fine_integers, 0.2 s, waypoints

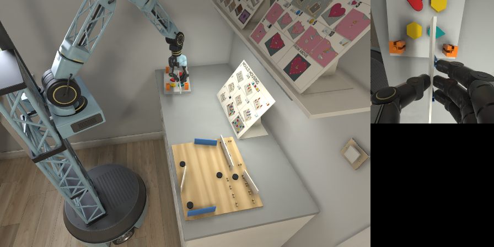R 730 54 141, 8 -4 -100, 87 -49 9, 0, tips 0 -14 175, 30 14 178, 0 9 177, -30 14 177. Camera 50 -967 966, 41 57 -71, 82 -57 1
73017,5413,14101,26478,15469,741,0,0,-1372,17502,3034,1369,17772,0,911,17735,-3034,1413,17747

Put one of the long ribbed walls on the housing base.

73536,12162,14128,26572,15361,805,51,0,289,16717,3034,310,17382,0,137,17395,-3034,501,17418
